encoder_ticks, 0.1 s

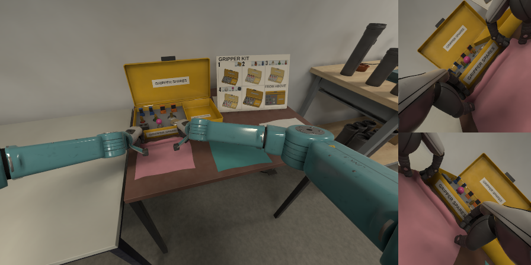R joints 79 22 -85 78 24 -52 63, 676 -79 25, 28 0 -96, 94 21 27, 19, tips 15 30 124, 21 64 125, 5 64 125. L joints 95 25 -112 81 29 -43 82, 677 110 25, 28 0 -96, -94 21 -27, 19, tips 15 -30 125, 21 -64 125, 4 -64 125. Torso joints 255. Base. Head -14 41. Camera 171 -21 498, 73 -19 -66, -25 -97 0
2942,2303,1076,2939,2318,1456,2768,19,15,30,124,21,64,125,5,64,125,3131,2329,775,2964,2377,1562,2982,19,15,-30,125,21,-64,125,4,-64,125,255,0,0,2048,1885,2518

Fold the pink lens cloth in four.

2950,2303,1062,2937,2322,1461,2777,19,15,30,124,21,64,125,4,64,125,3131,2329,775,2963,2378,1562,2982,19,15,-30,125,21,-64,126,4,-64,125,256,0,0,2048,1883,2518
